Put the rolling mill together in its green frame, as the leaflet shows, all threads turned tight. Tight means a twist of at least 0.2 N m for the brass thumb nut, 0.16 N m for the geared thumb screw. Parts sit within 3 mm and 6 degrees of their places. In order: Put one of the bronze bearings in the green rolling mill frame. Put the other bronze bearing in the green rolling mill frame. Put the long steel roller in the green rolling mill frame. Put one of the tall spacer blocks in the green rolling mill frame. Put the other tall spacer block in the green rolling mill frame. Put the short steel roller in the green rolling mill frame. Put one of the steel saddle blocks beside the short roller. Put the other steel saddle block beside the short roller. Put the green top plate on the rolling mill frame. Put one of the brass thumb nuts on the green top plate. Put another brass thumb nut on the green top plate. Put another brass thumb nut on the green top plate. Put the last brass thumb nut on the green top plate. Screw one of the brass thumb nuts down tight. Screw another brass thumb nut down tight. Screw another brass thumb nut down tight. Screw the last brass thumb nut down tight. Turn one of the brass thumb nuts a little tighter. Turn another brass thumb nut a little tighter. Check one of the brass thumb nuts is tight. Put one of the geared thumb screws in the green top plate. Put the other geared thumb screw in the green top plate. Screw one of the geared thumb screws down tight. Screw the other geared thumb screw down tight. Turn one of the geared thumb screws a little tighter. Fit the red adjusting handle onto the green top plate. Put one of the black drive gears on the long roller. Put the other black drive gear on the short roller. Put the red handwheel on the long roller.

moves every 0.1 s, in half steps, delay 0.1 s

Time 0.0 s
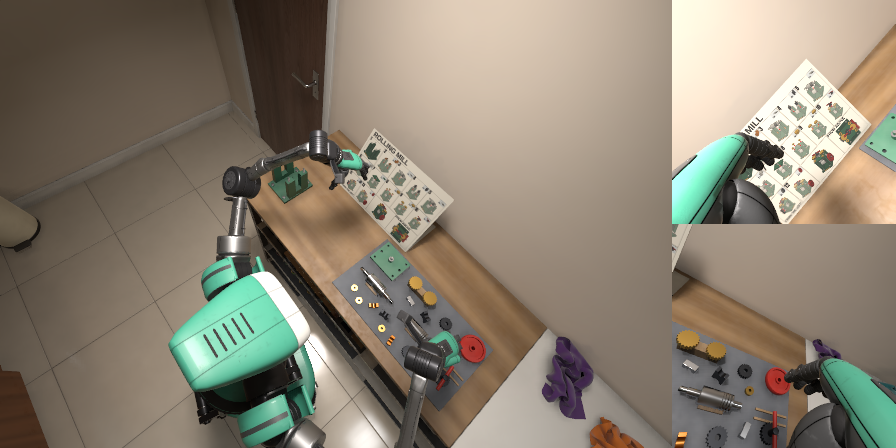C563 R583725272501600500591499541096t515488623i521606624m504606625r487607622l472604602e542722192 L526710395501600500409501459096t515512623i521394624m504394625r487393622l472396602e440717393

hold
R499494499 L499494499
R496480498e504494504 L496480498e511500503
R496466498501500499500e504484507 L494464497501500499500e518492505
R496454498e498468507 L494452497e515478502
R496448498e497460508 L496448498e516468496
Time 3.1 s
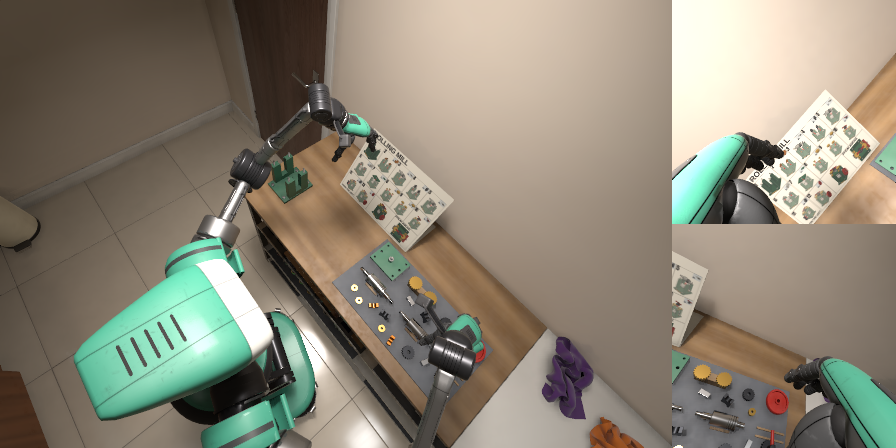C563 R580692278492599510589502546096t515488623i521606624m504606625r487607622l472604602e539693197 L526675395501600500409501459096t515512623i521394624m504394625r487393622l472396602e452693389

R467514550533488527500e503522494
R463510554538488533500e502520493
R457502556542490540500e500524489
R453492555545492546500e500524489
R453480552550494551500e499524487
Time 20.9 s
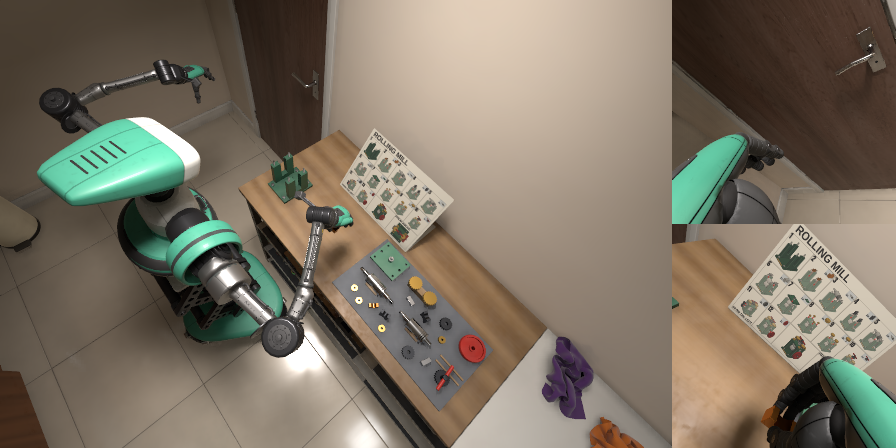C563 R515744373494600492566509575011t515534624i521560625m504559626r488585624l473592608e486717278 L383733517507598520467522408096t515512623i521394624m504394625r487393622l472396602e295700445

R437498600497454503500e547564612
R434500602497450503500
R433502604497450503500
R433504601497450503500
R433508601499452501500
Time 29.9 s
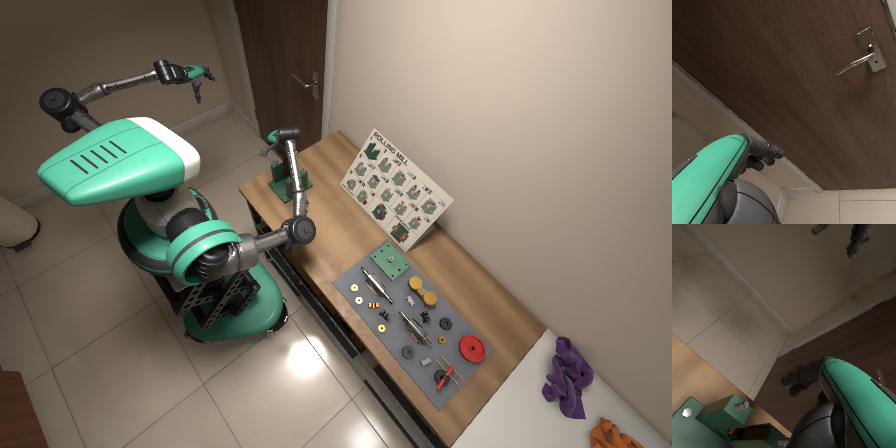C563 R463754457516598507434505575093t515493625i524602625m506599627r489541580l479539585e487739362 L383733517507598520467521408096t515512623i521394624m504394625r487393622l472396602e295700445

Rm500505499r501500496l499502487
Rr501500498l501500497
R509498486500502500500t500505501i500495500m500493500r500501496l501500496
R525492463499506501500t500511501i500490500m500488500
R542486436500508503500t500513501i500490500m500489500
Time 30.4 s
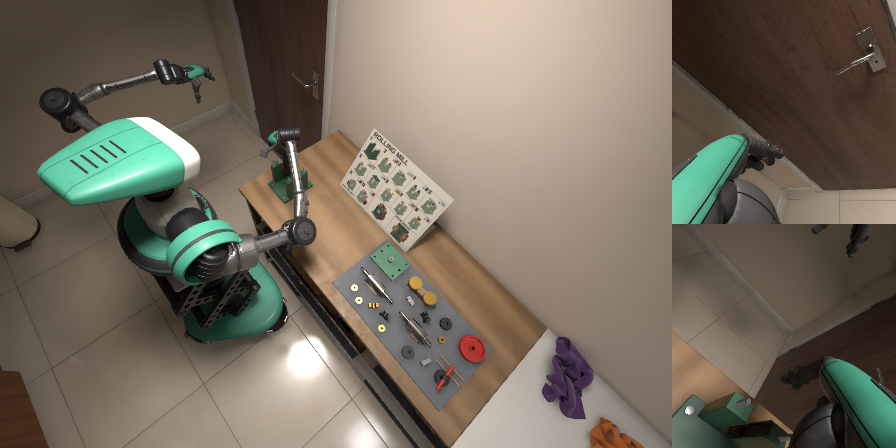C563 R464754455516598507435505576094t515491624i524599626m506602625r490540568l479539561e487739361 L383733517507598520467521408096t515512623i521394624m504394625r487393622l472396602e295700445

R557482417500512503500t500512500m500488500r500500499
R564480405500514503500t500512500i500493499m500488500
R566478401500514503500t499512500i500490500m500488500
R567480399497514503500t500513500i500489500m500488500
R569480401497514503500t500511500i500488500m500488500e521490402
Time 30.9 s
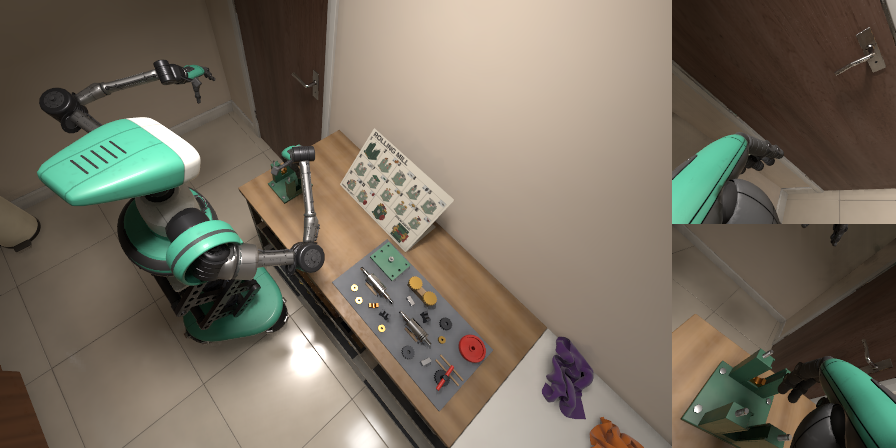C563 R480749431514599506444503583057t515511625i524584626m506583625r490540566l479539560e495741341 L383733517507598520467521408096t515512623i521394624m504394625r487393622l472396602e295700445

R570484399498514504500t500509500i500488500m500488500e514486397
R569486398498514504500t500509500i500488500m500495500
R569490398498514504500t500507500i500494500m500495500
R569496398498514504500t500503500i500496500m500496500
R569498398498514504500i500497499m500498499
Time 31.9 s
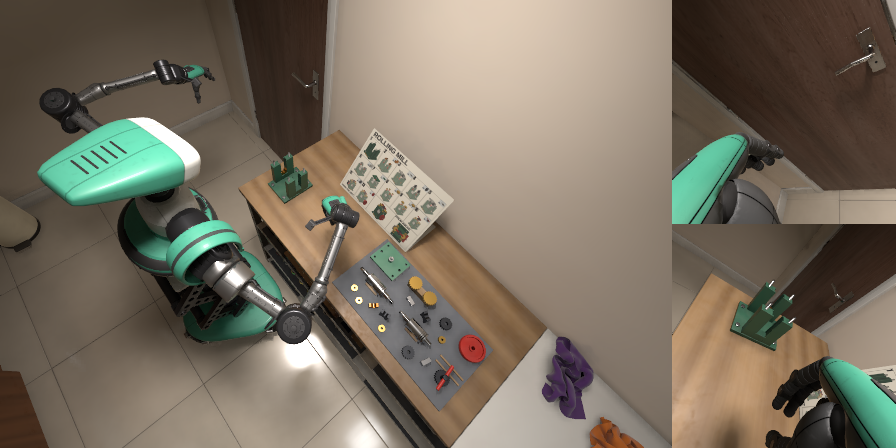C563 R516745377509600503468500595019t515530623i524564625m506565624r490540565l478539559e490729287 L383733517507598520467521408096t515512623i521394624m504394625r487393622l472396602e295700445

R537502446499508501500i500502501e477444458
R533504450500506503500e475414458
R536508445500508503500e467364462
R549518427499512501500e463372472
R560532412500514500500e467422482
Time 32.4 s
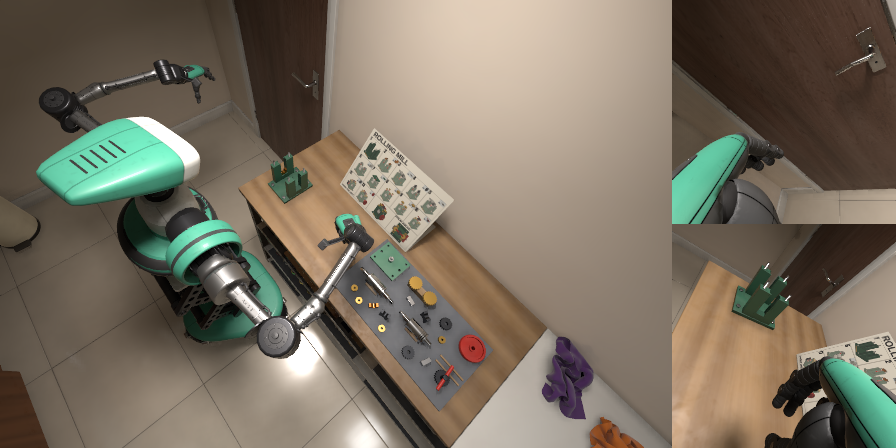C563 R527747362508600502475500597025t515527625i524566626m506566626r490540566l478539560e482707274 L383733517507598520467521408096t515512623i521394624m504394625r487393622l472396602e295700445

R563544409501514501500e478464488
R561560410503512503500
R558568413500512503500
R557568417500512503500
R555570419500512503500
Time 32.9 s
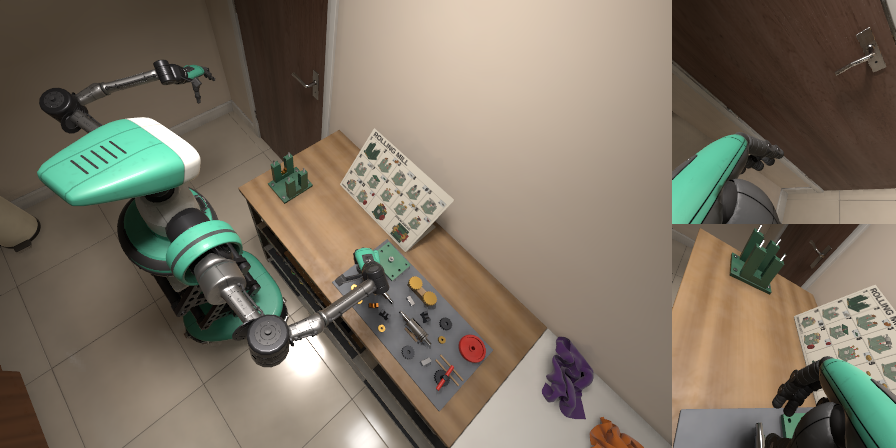C563 R543761338506600503487498599025t515527625i524566626m506566626r490540566l478539560e477697271 L383733517507598520467521408096t515512623i521394624m504394625r487393622l472396602e295700445

R554568420500510500500
R551564423500510500500
R544556432499510501500
R536544448499508501500
R524530464
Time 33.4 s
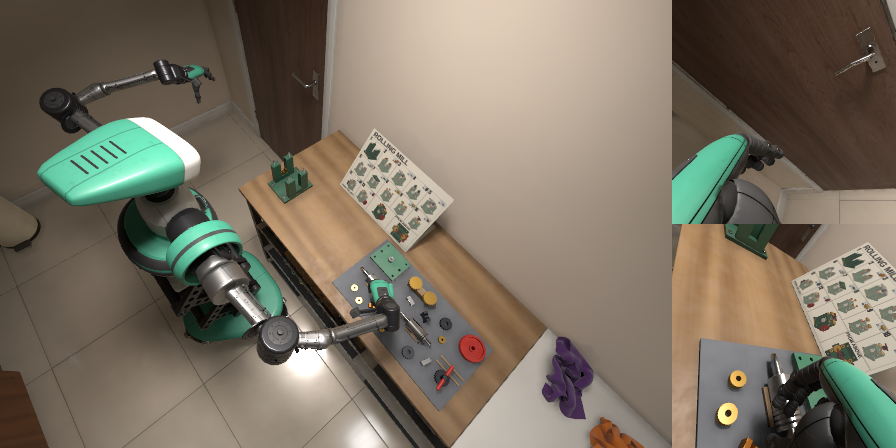C563 R556778318504600503496497600025t515527625i524566626m506566626r490540566l478539560e481708272 L383733517507598520467522408096t515512623i521394624m504394625r487393622l472396602e295700445

R512514483499502499500
hold
R499498501
hold
R499506501
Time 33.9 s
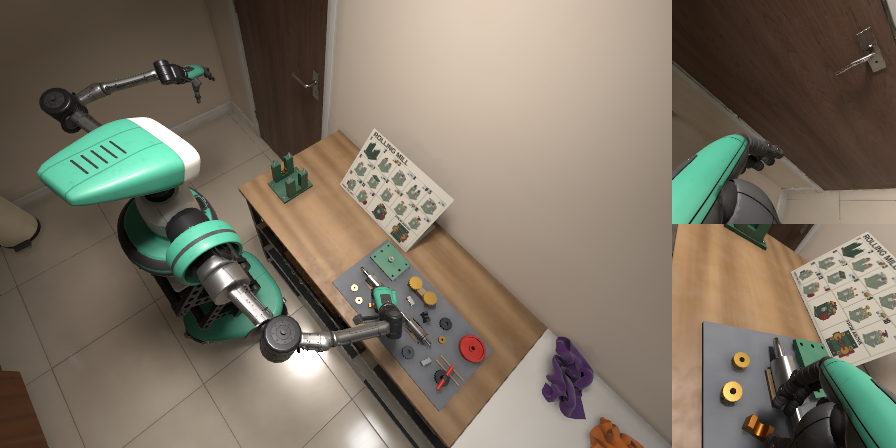C563 R558780315505600502498498600025t515527625i524566626m506566626r490540566l478539560e482712273 L383733517507598520467522408096t515512623i521394624m504394625r487393622l472396602e295700445

R499522501
R499536501
R500540500
R500538500
R500532500
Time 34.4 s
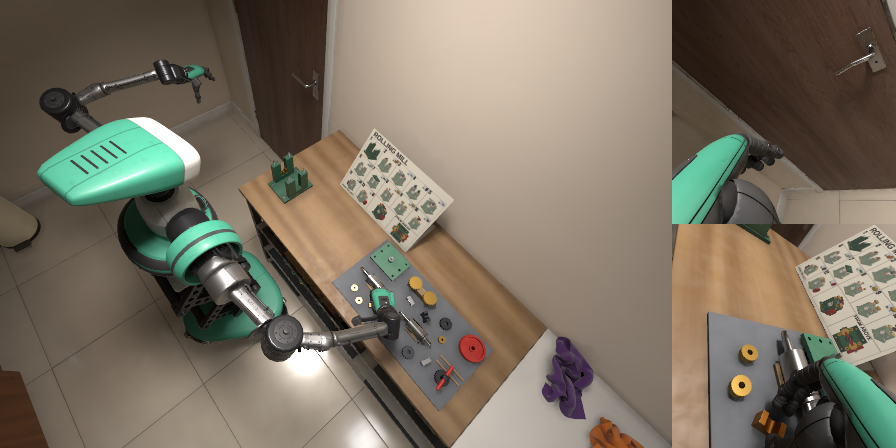C563 R558788315505600502498498600025t515527625i524566626m506566626r490540566l478539560e483715274 L383733517507598520467521408096t515512623i521394624m504394625r487393622l472396602e295700445

R499522501
hold
R499502499
hold
Rt501500500
Rt501506500i500494500m500495500
R500500500m500494500
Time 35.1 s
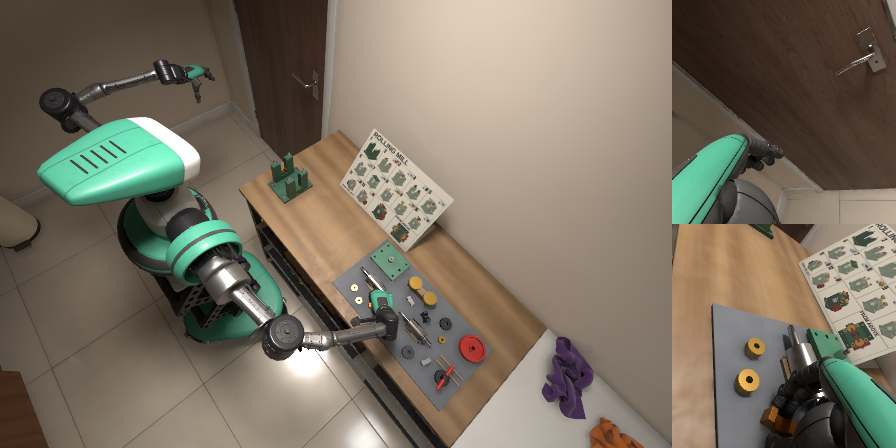C563 R558791315505600502498498600024t514527624i524566626m506566626r490540566l478539560e483717275 L383733517507598520467521408096t515512623i521394624m504394625r487393622l472396602e295700445

Ri500493500m500494500
Rt501507499i500493499m500494499
Rt500506499i500493499m500494499
Rt500502499i500499499m500497499
Rt501507498i499498499l500500499
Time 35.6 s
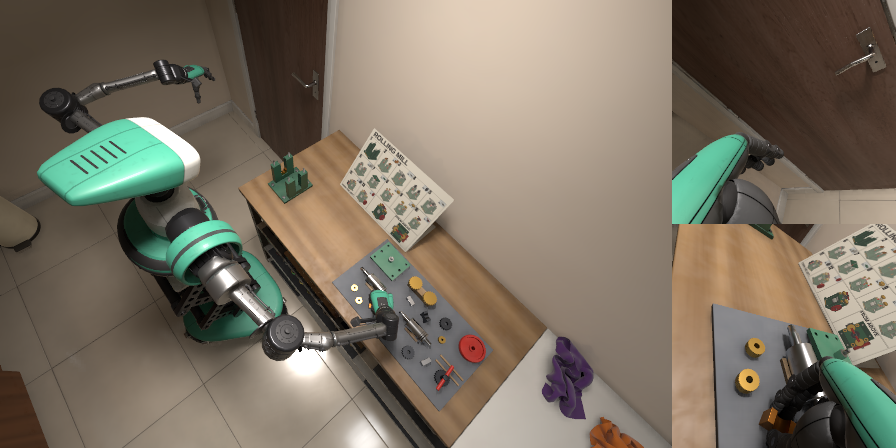C563 R558791315505600502498498600012t515531625i524558626m506558626r490540566l478539560e483717275 L383733517507598520467522408096t515512623i521394624m504394625r487393622l472396602e295700445

Rt501511497i499496499m500497498r500500497l501500497
Rt501513497i499495499m500496498
Rr500500497l501501497
Ri499494498m500495498r500500497l501500497
Rr500500497l500500498
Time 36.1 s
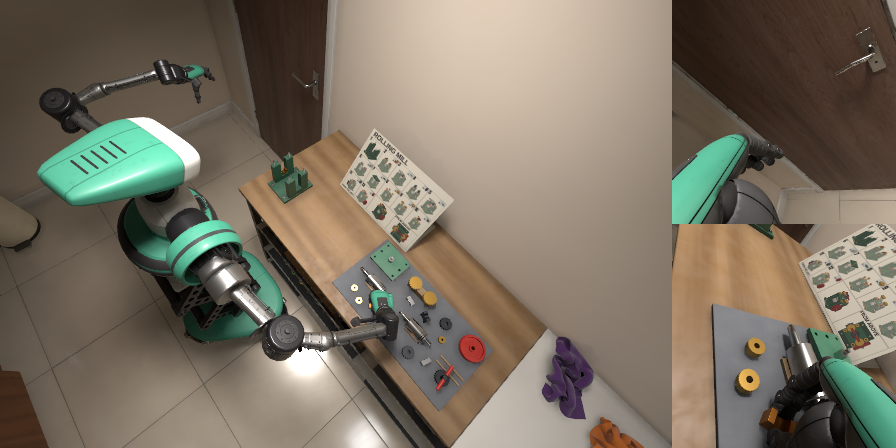C563 R558791315505600502498498600011t515532625i524558626m506558625r490540563l479539557e483717275 L383733517507598520467522408096t515512623i521394624m504394625r487393622l472396602e295700445

Rr500500497l500500498
Rr499500502l501500502
Rt501510497
hold
Rr499500502l501500502
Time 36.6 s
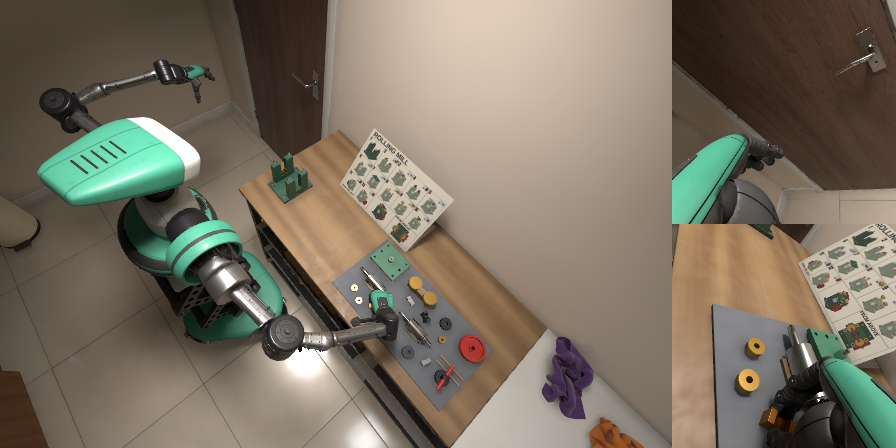C563 R558791315505600502498498600011t515532625i524557626m506558625r490540563l479539557e483717275 L383733517507598520467522408096t515512623i521394624m504394625r487393622l472396602e295700445

Rr499500502l501500502
Ri499495498r499500502
Rr499500502l501500502
Rr499500503
Rl502500502
Rr499500503l502500502
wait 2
R500478500r500502507l500501506
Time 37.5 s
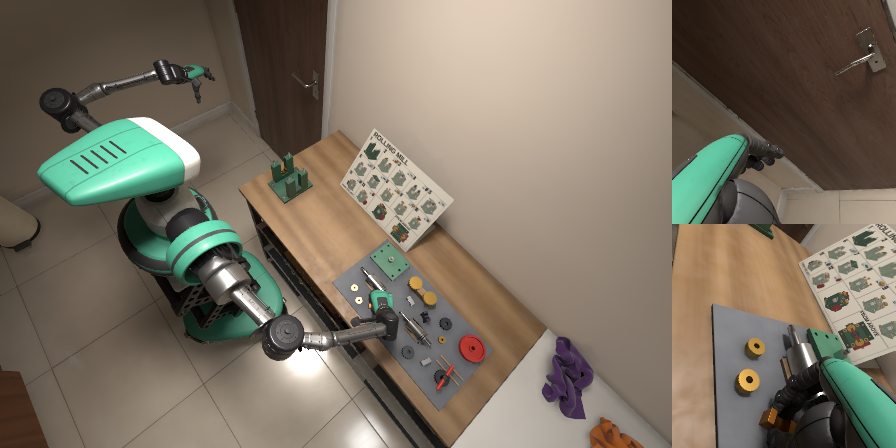C563 R558791315505600502498498600011t515532625i524557625m506558625r488540569l479539562e483717275 L383733517507598520467522408096t515512623i521394624m504394625r487393622l472396602e295700445

R497454506499498501500
R486434524499496501500r500502507l500501506
R473428544499494501500r500503507l499502506
R461422561497490500500r500503507l499502506
R455418569497488500500r500504507l499503506
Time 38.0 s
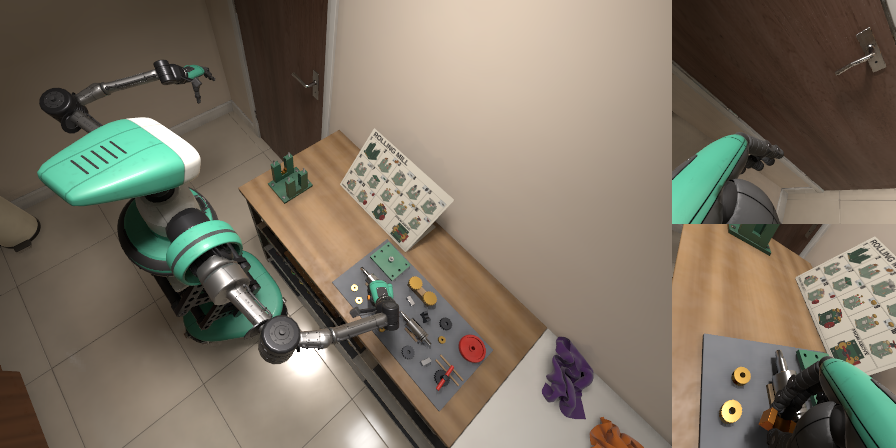C563 R554778321504600501494499600011t515532625i524557625m506558625r488543580l478540571e482709273 L383733517507598520467522408096t515512623i521394624m504394625r487393622l472396602e295700445

R453418573496488501500
R452420575496488501500
R452420575496490501500
R452422575497488503500
R449430583497486503500
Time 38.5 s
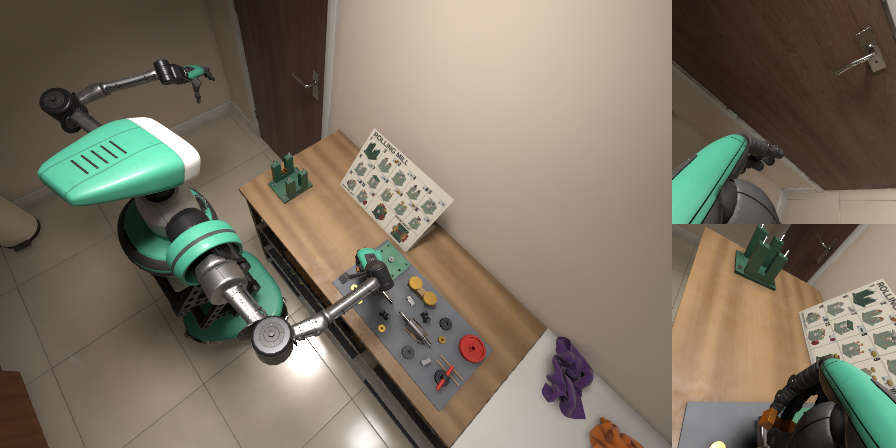C563 R541756341504600497484504599011t515532625i524557625m506558625r488547586l477543576e479702271 L383733517507598520467522408096t515512623i521394624m504394625r487393622l472396602e295700445

R444442587496486501500
R443458591496486498500
R441474596496486498500
R437488600496486501500
R435496601496484501500
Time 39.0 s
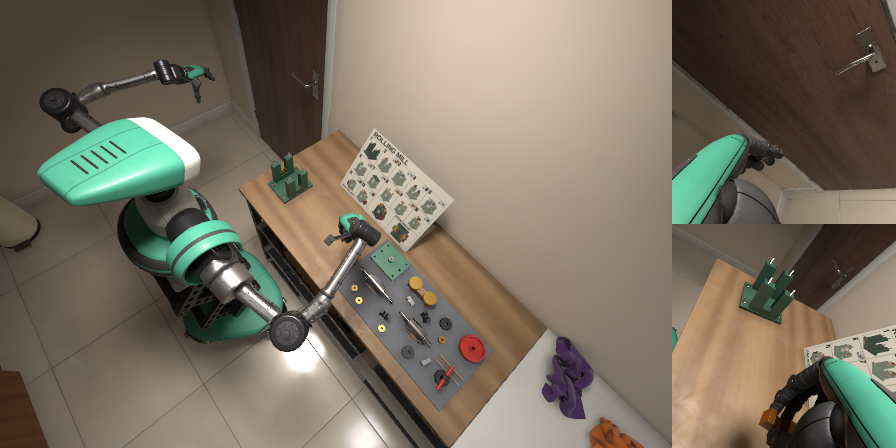C563 R526744365505600493471508595011t515532625i524557625m506558625r488547586l477543576e487720280 L383733517507598520467522408096t515512623i521394624m504394625r487393622l472396602e295700445

R435500601494484500500
R434500602494484500500
R435500601496484498500
R435502601496484498500
R434506599496486498500
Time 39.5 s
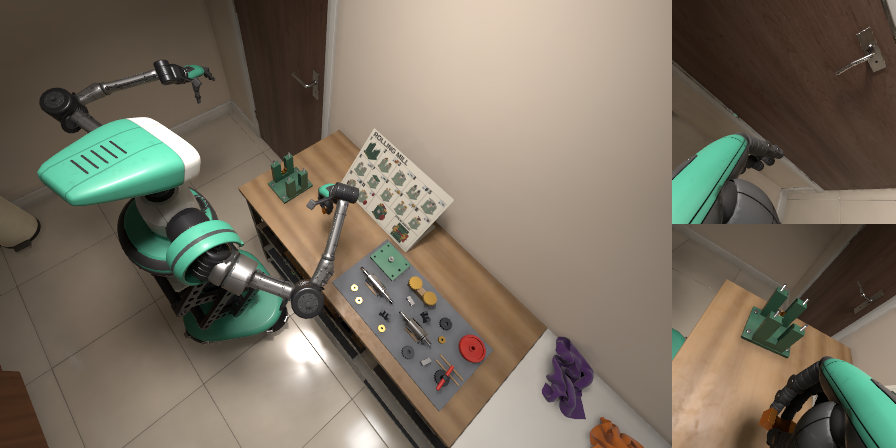C563 R509745392507599489458513590011t515532625i524557625m506558625r488547586l477543576e497733305 L383733517507598520467522408096t515512623i521394624m504394625r487393622l472396602e295700445

R434510599496486498500
R436514598496484498500
R436518598496484498500
R437522597496484498500
R437524597497486497500
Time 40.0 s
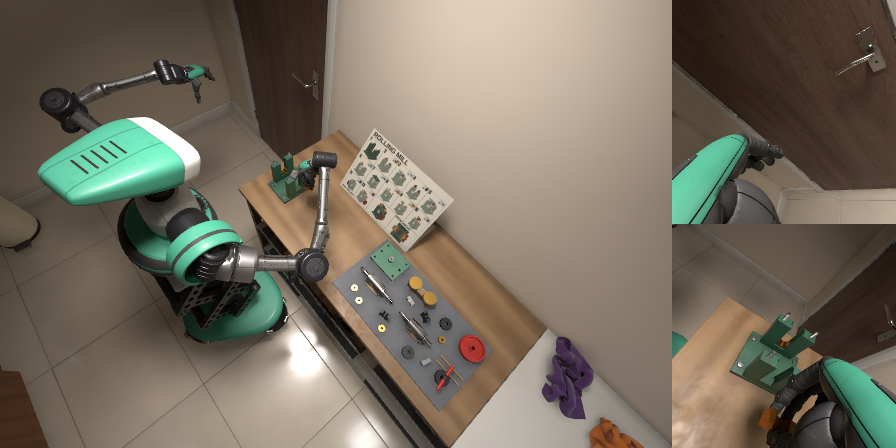C563 R492748418510598484446518582011t515532625i524557625m506558625r488547586l477543576e498736332 L383733517507598520467521408096t515512623i521394624m504394625r487393622l472396602e295700445

R442526590497486497500
R449528577497488497500
R468536551499492499500
R485542525
R497530506
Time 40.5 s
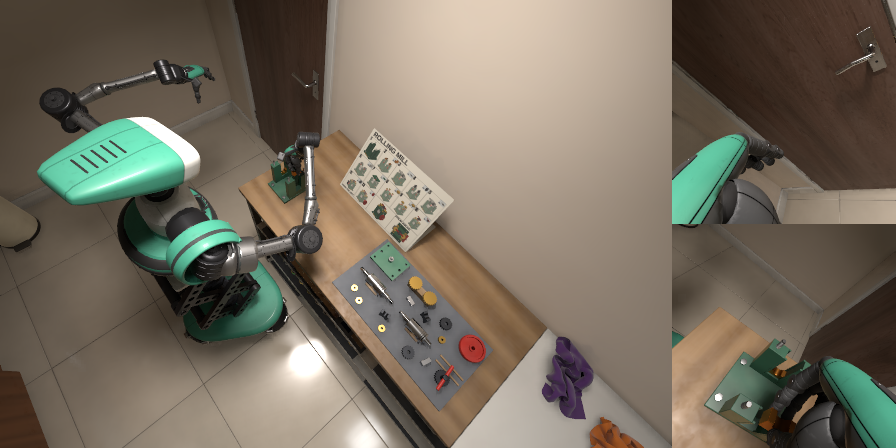C563 R480757438514597482438523575011t515532625i524557625m506558625r488547586l477543576e493736353 L383733517507598520467521408096t515512623i521394624m504394625r487393622l472396602e295700445

hold
hold
hold
Rr501495501l501499502
Rr501499503l501500503
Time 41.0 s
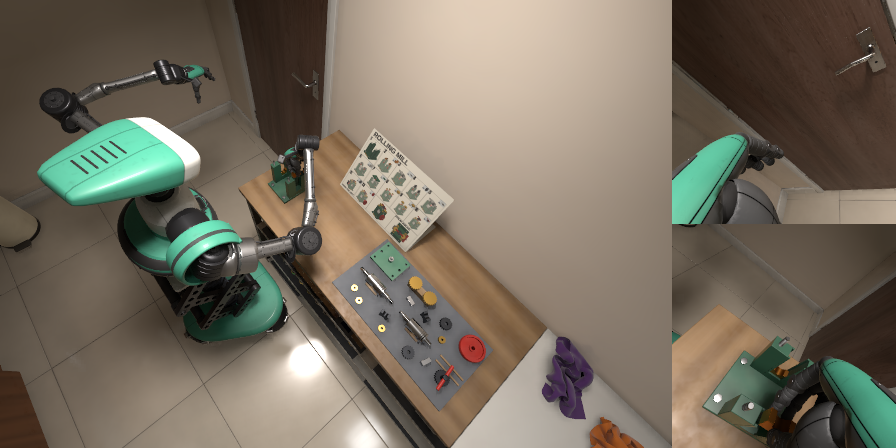C563 R479759438513598483438522575011t515532625i524557625m506558625r488546586l477543576e492738353 L383733517507598520467521408096t515512623i521394624m504394625r487393622l472396602e295700445

Rr500505507l499504506
Rr500506507l499505506
Rr500506507l498505506
Rr500507506l498505505
Rr500507506l500506505
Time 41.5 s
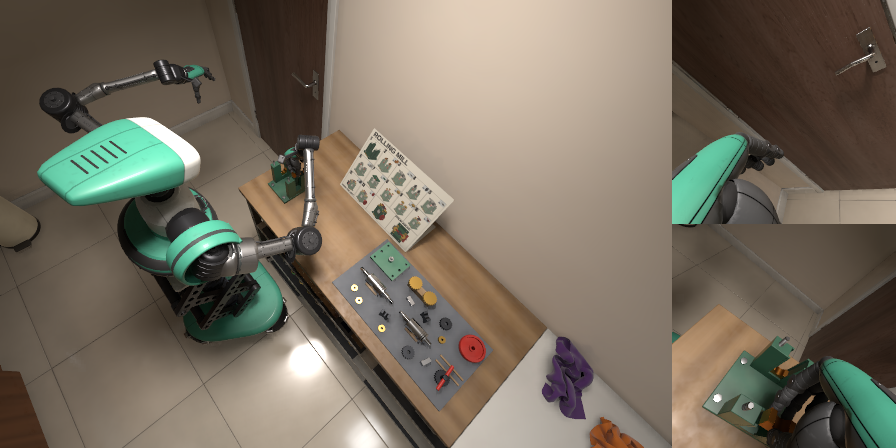C563 R479759438513598483438522575011t515532625i524557625m506558625r489551595l476548584e492738353 L383733517507598520467521408096t515512623i521394624m504394625r487393622l472396602e295700445

Rr500508506l500506505
Rr500508505
Rr500509505l501503503
hold
hold
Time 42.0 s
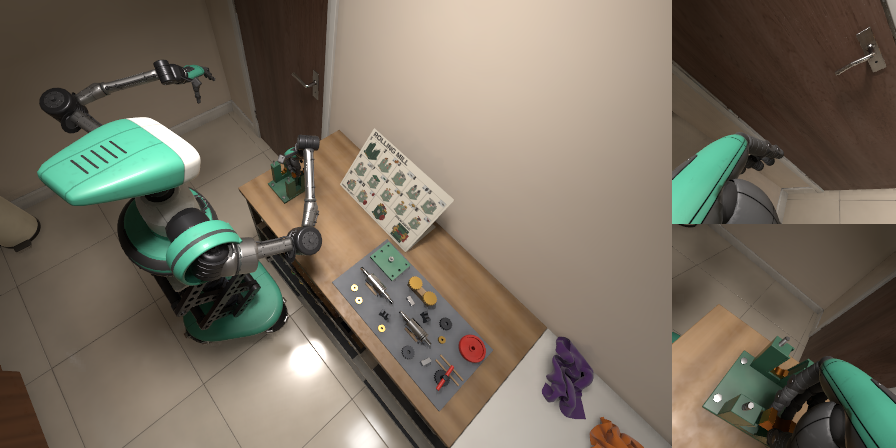C563 R479759438513598483438522575011t515532625i524557625m506558625r489564604l477555591e492738353 L383733517507598520467521408096t515512623i521394624m504394625r487393622l472396602e295700445

Rr499495502l500495501
Rr499502503l499500503
Rr500510504l500501503
Rr500510504l501506503
Rr500509503l501505503
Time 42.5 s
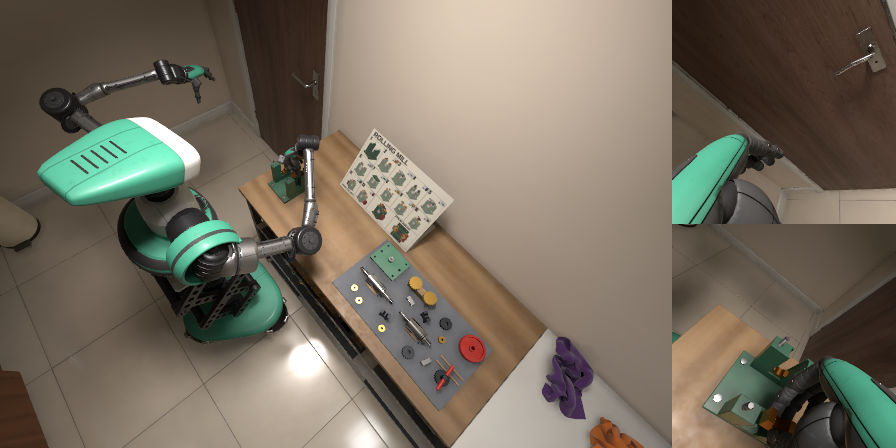C563 R479759438513598483438522575011t515532624i524557625m506558625r488571609l476555595e492738353 L383733517507598520467521408096t515512623i521394624m504394625r487393622l472396602e295700445

Rr500505503l500504503
Rr500505503l500503503
Rr500504502l500503502
Rr500504502l500503502
hold
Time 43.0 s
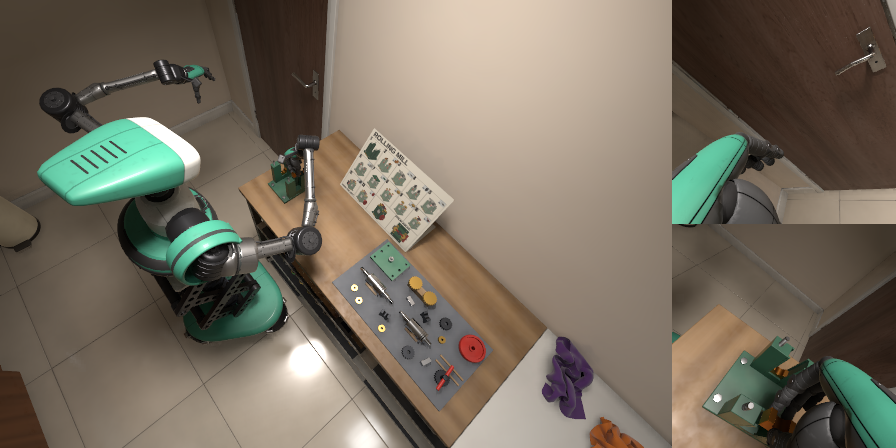C563 R479759438513598483438522575011t515532624i524557625m506558625r488579614l477562599e492738353 L383733517507598520467521408096t515512623i521394624m504394625r487393622l472396602e295700445

hold
Rr500500502l499497502
Rr500503502l500498502
Rr500504502l500503502
Rr500505502l501506502
Rr500504502l500506502
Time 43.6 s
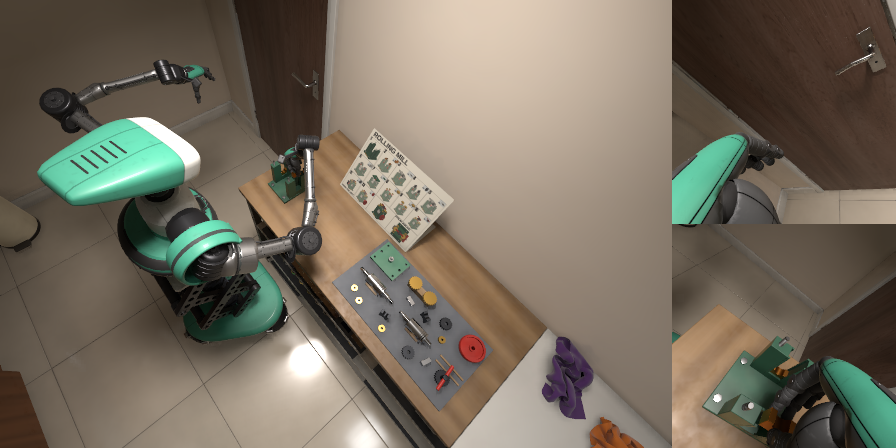C563 R479759438513598483438522575011t515532624i524557625m506558625r488585617l477563603e492738353 L383733517507598520467521408096t515512623i521394624m504394625r487393622l472396602e295700445

Rr500504502l500504502
Rr500504501l500504502
Rr500504501l500504501
Rr500504501l500504501
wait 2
Rr500504501l498500502
Rl500503501
Rr500504501l500503501
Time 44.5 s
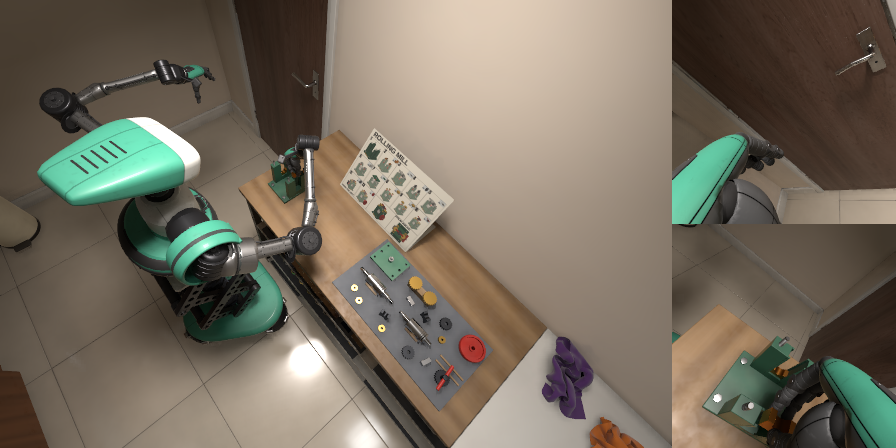C563 R479759438513598483438522575011t515532624i524557625m506558625r488595621l476573607e492738353 L383733517507598520467521408096t515512623i521394624m504394625r487393622l472396602e295700445

Rl500505500
Rl500504501
Rl500503501
Rl500503501
Rl499504500
hold
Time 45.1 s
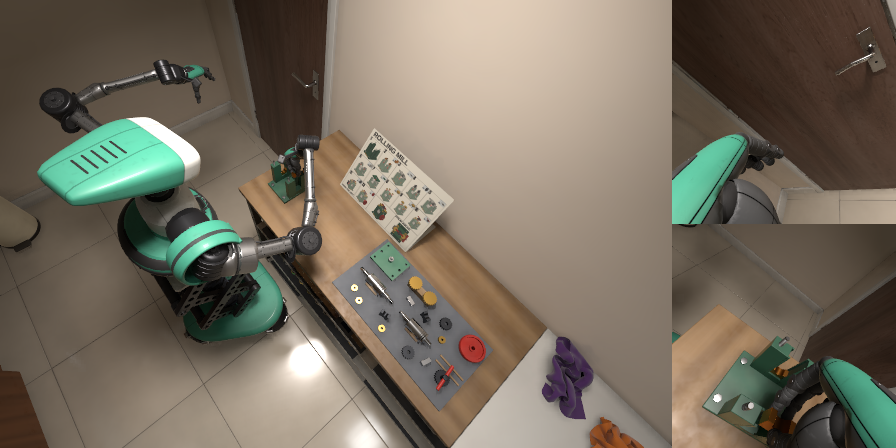C563 R479759438513598483438522575011t515532624i524557625m506558625r488599622l476581609e492738353 L383733517507598520467521408096t515512623i521394624m504394625r487393622l472396602e295700445

hold
R499504501
R497510503501502499500
R497510503
R500506500
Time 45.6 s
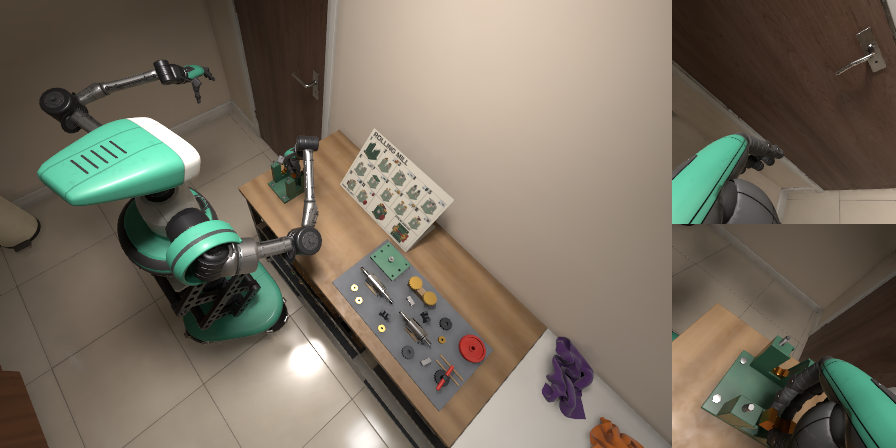C563 R479761438514598483439522576011t515532624i524557625m506558625r488599622l475583608e492738353 L383733517507598520467521408096t515512623i521394624m504394625r487393622l472396602e295700445

R500504500
R500506500
R501504501
R504502502
R503502503
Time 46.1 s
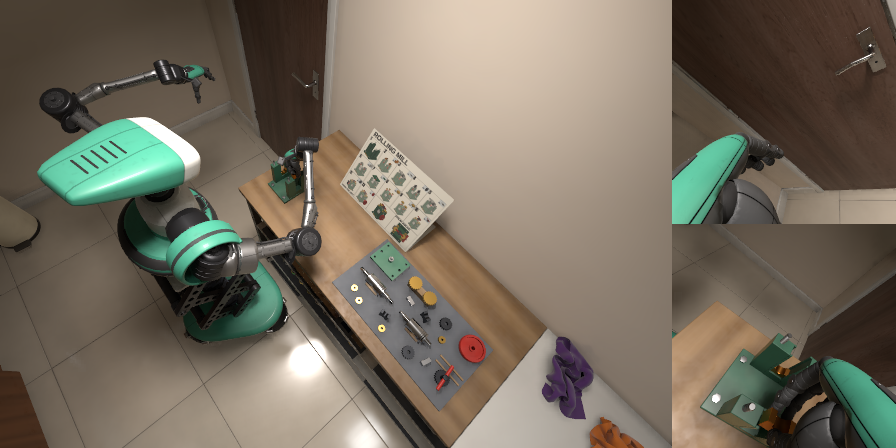C563 R479762439514598483439522576011t515532624i524557625m506558625r488599622l475583608e492739353 L383733517507598520467521408096t515512623i521394624m504394625r487393622l472396602e295700445

hold
R499502501
R497502503
R499504501507500502500
R500506497514500506500
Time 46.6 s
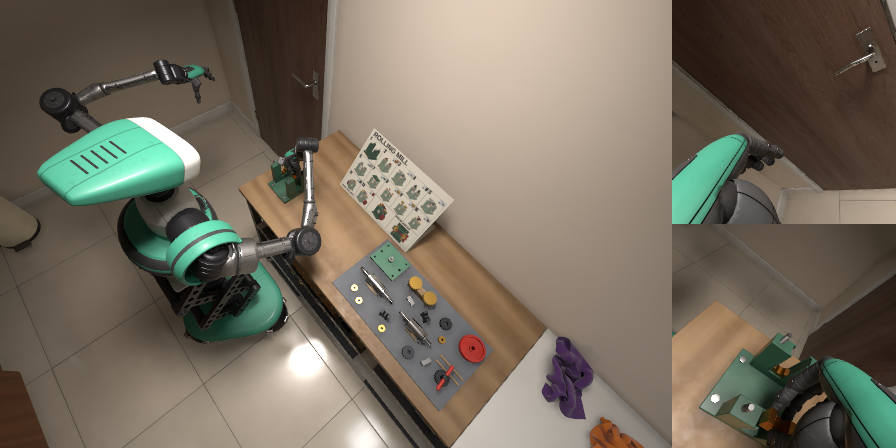C563 R479763439514598483439521576011t515531625i524557625m506557625r488599622l475583608e491739353 L383733517507598520467522408096t515512623i521394624m504394625r487393622l472396602e295700445

R502508493521500511500
R503510492522500512500
R503506494515500508500
hold
hold
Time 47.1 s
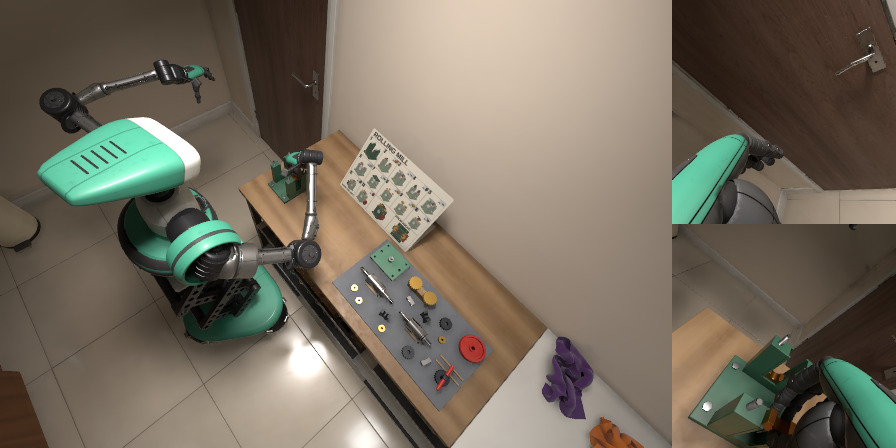C563 R479764438507600499438505578011t515531625i524557625m506557625r488599622l475583608e492745345 L383733517507598520467521408096t515512623i521394624m504394625r487393622l472396602e295700445

R501506499504500502500
R502512496510498505500
R502522496510498502500
R500528497507496499500
R497536497503494494500
